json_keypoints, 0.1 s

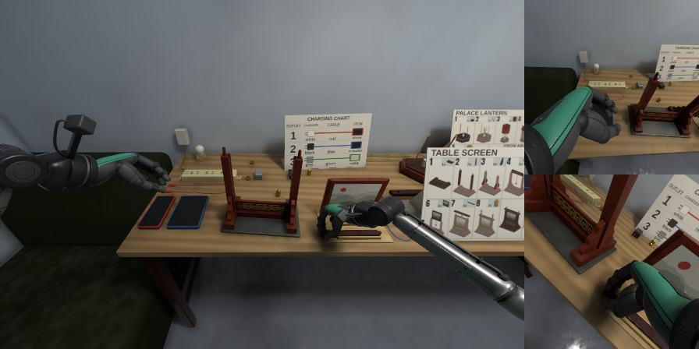R 520 -205 827, -6 19 -98, 96 29 0, 13, tips 16 31 124, 24 58 125, 6 59 125, -10 41 57, -22 40 52. L 490 243 1051, 16 -61 -77, -97 -25 0, 20, tips 15 -29 124, 24 -65 126, 6 -64 125, -10 -40 66, -22 -39 59. Base. Head 0 30. Camera 136 0 1335, 81 0 -59, 0 -100 0
{"right": {"points": [527.2, -227.3, 944.7, 504.4, -209.2, 827.1, 536.0, -199.8, 827.1], "thumb": [15.5, 30.6, 124.2], "index": [23.6, 57.9, 125.3], "middle": [5.8, 59.2, 124.9], "ring": [-9.9, 40.7, 57.4], "little": [-21.5, 40.4, 52.0]}, "left": {"points": [470.3, 316.8, 1144.3, 470.3, 238.5, 1051.3, 509.0, 248.5, 1051.4], "thumb": [14.8, -29.5, 124.3], "index": [23.6, -64.6, 125.7], "middle": [6.2, -64.3, 125.5], "ring": [-9.9, -40.5, 66.0], "little": [-21.6, -39.5, 59.4]}, "base": [0.0, 0.0, 0.000], "head": [-0.001, 0.524]}

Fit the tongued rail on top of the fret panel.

{"right": {"points": [526.4, -198.0, 945.5, 510.4, -178.0, 827.8, 529.6, -172.3, 827.9], "thumb": [16.4, 47.4, 118.6], "index": [22.1, 49.1, 122.2], "middle": [5.5, 51.6, 121.6], "ring": [-9.9, 41.5, 56.6], "little": [-21.4, 41.1, 51.2]}, "left": {"points": [470.2, 317.0, 1144.4, 470.2, 238.6, 1051.4, 508.9, 248.6, 1051.5], "thumb": [14.9, -28.9, 124.3], "index": [23.7, -64.4, 125.7], "middle": [6.2, -64.0, 125.4], "ring": [-9.9, -40.5, 66.2], "little": [-21.5, -39.1, 59.0]}, "base": [-0.1, 0.0, 0.000]}
